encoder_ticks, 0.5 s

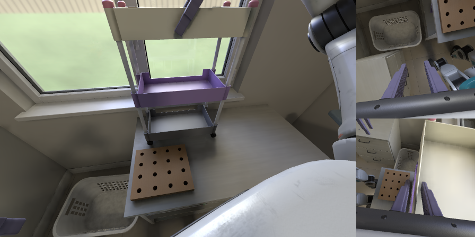R joints 120 41 -79 59 -58 103 140, 533 -220 1322, 17 55 -82, 96 -28 0, 28. L joints 123 76 -105 137 105 -93 41, 312 279 1052, 8 -3 -100, -34 -94 0, 44. Torso joints 400. Base. Head -25 44. Camera 144 -35 1373, 65 -31 -69, -42 -91 0
3410,2514,1151,2715,1389,3216,3642,28,3452,2916,856,3611,3242,995,2512,44,400,0,0,2048,1762,2548

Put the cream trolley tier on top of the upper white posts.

3519,2396,1160,2487,1378,3331,3607,44,3453,2914,857,3613,3244,995,2517,44,400,0,0,2048,1762,2548
